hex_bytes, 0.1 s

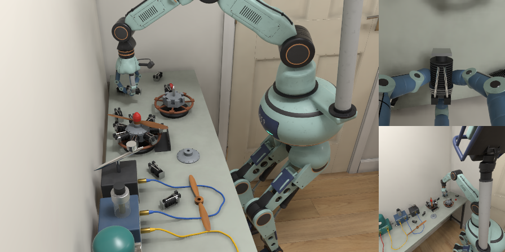R -236 752 1336, 0 100 0, -56 0 -83, 22, tips 0 -22 145, 16 11 145, -14 8 145. Base. Camera 1618, 0 57 82, 100 0 0

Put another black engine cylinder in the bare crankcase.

91183178F80980D684F22800800800800800800800800800800800800
